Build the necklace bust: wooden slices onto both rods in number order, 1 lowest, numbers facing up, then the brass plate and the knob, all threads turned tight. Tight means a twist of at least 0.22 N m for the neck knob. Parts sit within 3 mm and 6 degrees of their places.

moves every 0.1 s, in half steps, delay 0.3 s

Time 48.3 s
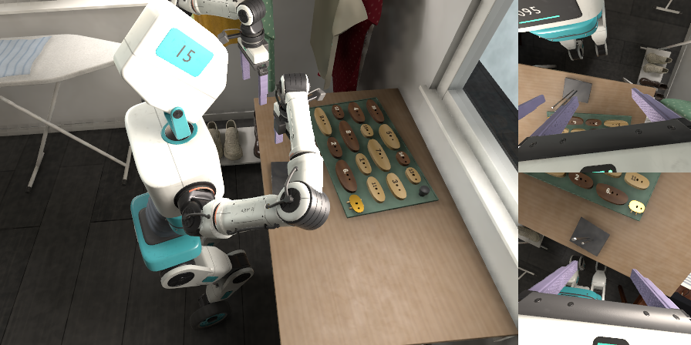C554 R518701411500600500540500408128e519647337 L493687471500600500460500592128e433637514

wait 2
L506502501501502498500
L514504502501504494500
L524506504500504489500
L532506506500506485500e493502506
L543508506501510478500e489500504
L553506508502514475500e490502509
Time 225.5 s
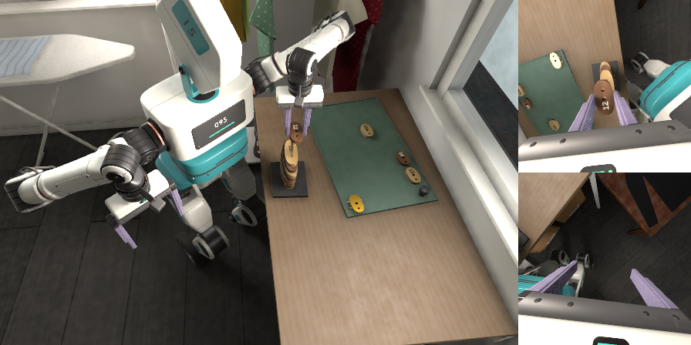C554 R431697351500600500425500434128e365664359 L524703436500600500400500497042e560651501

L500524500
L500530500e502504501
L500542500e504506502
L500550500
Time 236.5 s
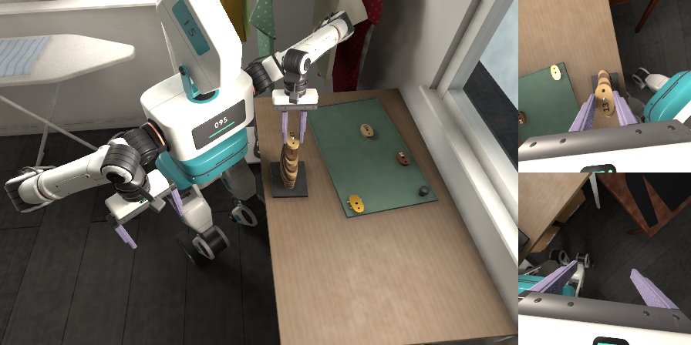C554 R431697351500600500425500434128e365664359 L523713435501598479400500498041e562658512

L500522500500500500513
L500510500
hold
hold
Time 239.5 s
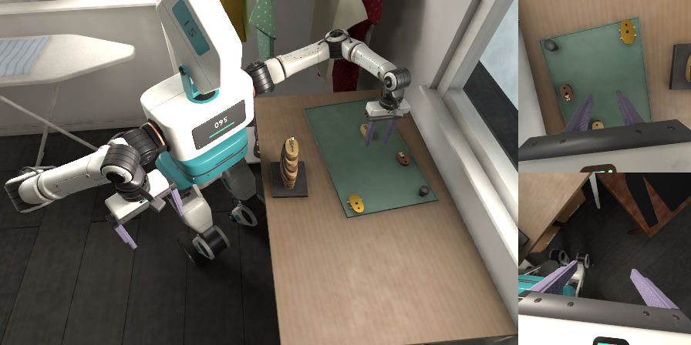C554 R431697351500600500425500434128e365664359 L606738454499600493401498485054e568681521

L585558511506496496500
L568560509504498495500
L548554506
L530540502
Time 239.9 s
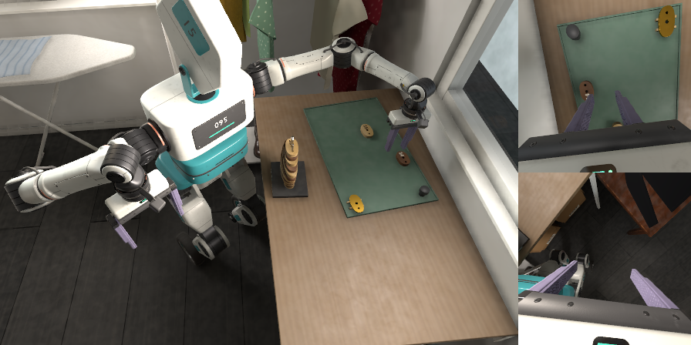C554 R431697351500600500425500434128e365664359 L628750457499600499402499480051e572682507

L515522500
hold
hold
hold
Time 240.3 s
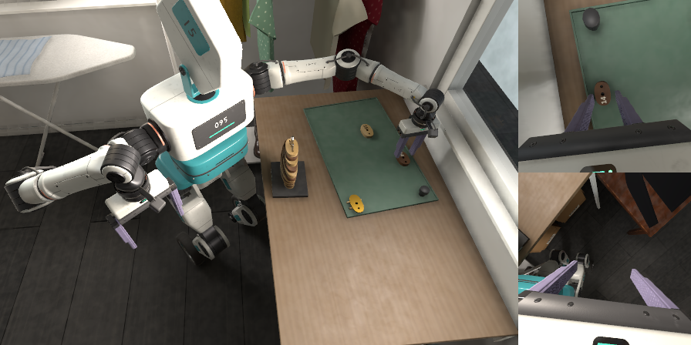C554 R431697351500600500425500434128e365664359 L635759458500600500402500480051e573686500

hold
L502510501
L502520501
L501524498
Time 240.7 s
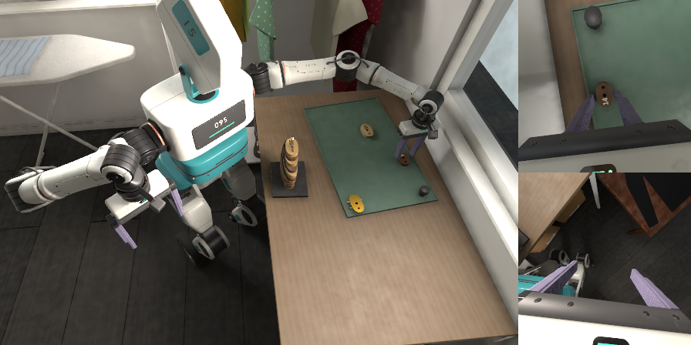C554 R431697351500600500425500434128e365664359 L635759458500600500402500480051e573686500

L501520498
L500518500
L500516500
hold
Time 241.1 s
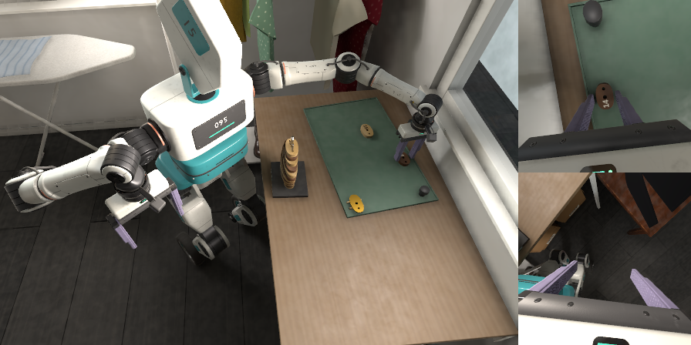C554 R431697351500600500425500434128e365664359 L636763458500600500402500480051e573688499

L500502500
L500500500500500500477
hold
hold
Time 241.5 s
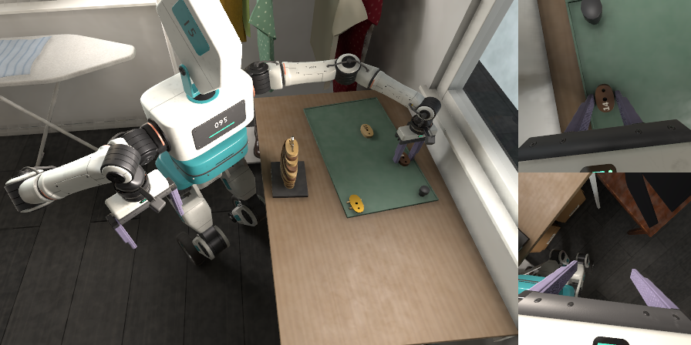C554 R431697351500600500425500434128e365664359 L636765458500600500402500480051e573689499

hold
hold
hold
L500498500
L500482500
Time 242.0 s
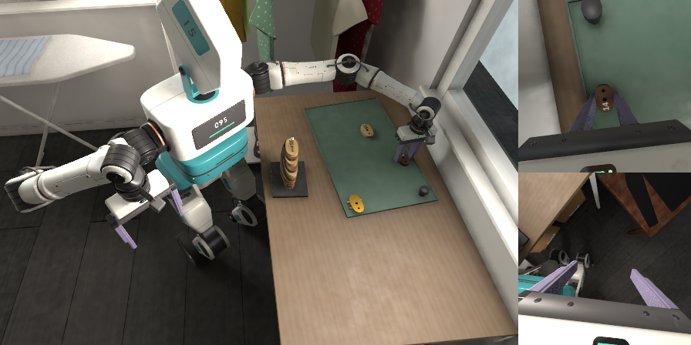C554 R431697351500600500425500434128e365664359 L636765458500600500402500480041e573689499

L498460499
L484438497500502500500
L464426493
L435434489499504502500
L411448482501506503500
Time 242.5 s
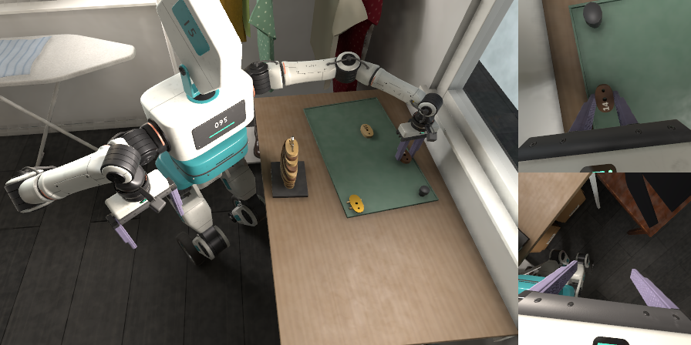C554 R431697351500600500425500434128e365664359 L633755457501600500402501481041e573685501

L402458480501506503500e486476551
L399460481501504503500e488482543
L397460480501504503500e489490535
L397460480501506503500e491492525
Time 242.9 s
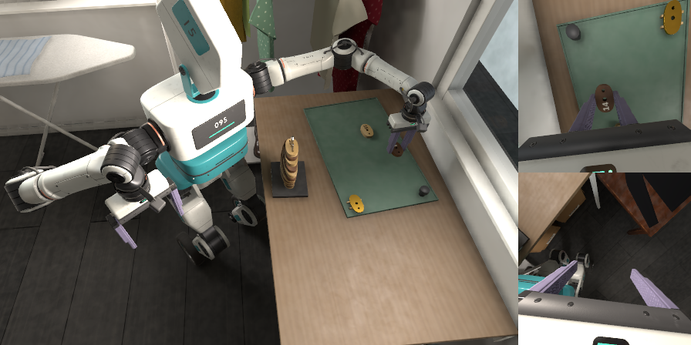C554 R431697351500600500425500434128e365664359 L617745454501600500401501484041e570680513

L398460479500506504500e493490516
L398460479500506504500e494486508
L400460479501506503500e495482502
L398460479501506503500
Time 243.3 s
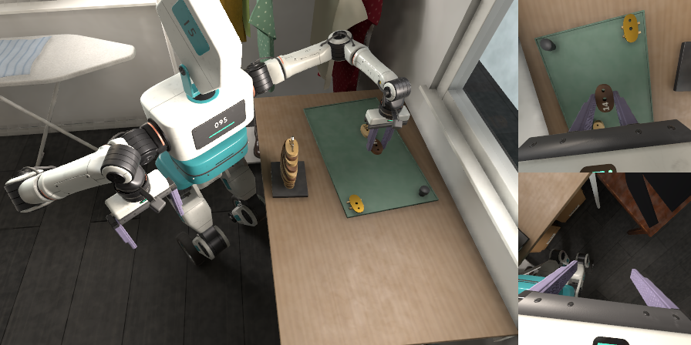C554 R431697351500600500425500434128e365664359 L595736450501600500401501488041e568677520

L398458479501506503500
L398458479
L398458479499504502500
L398458479498506504500e493462471
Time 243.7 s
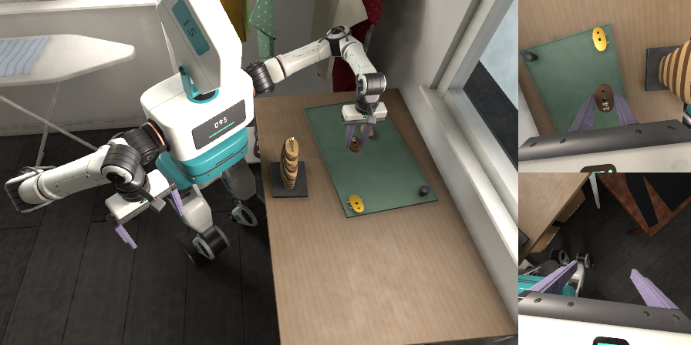C554 R431697351500600500425500434128e365664359 L574727446501600500400501492041e567673519

L400454479500506504500e490454467
L403450481501506503500
L414444486
L431440489501502503500
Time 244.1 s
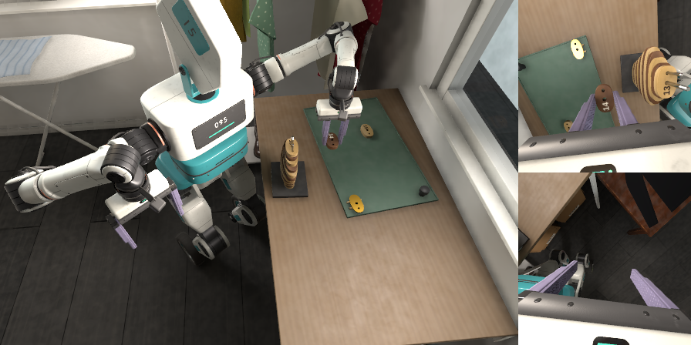C554 R431697351500600500425500434128e365664359 L550716441501600500400501496041e566665514

L450448493
L469464495499502502500
L486482498
L496492498
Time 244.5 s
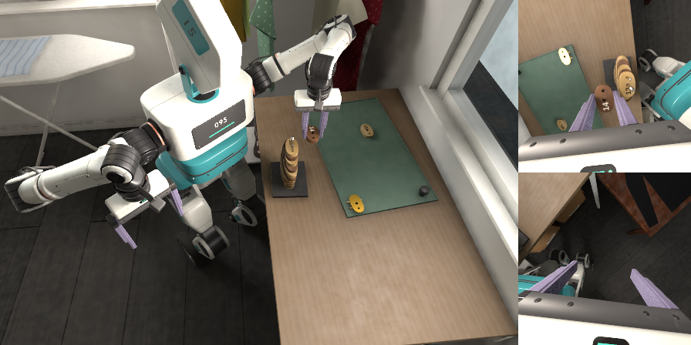C554 R431697351500600500425500434128e365664359 L537706439501600500400501498041e563656507

hold
L500500500
hold
hold
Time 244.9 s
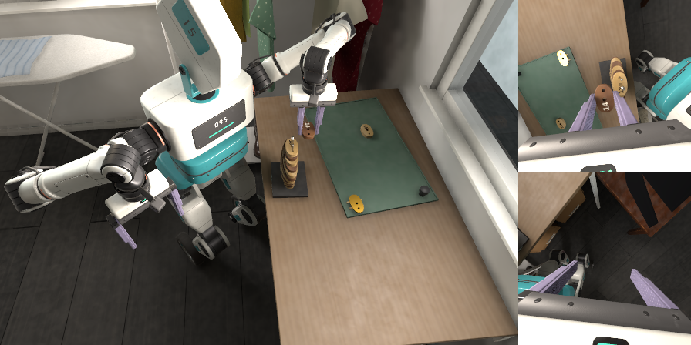C554 R431697351500600500425500434128e365664359 L535703439500600500400500498041e562655506

hold
L486500496
L472500494
L458498492500498500500e488478484
L450498489e485474480
L458500490e488480482
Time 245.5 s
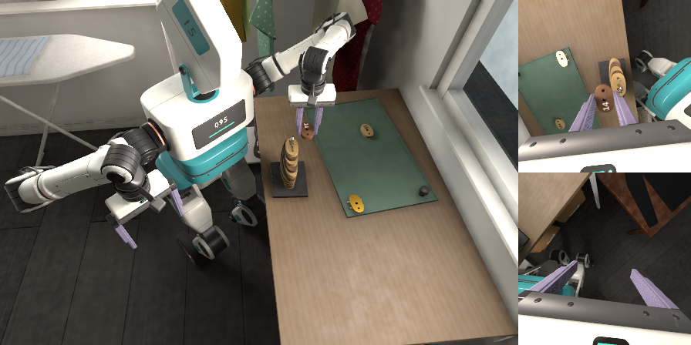C554 R431697351500600500425500434128e365664359 L532703438500600500400500498041e562654505

L472504494
L486510498
L494514499
L500514500
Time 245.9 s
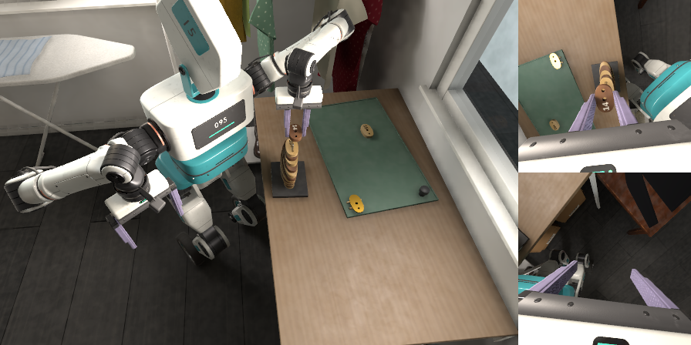C554 R431697351500600500425500434128e365664359 L524703436501600500400501497041e559650501

L502514501
hold
hold
L500500500
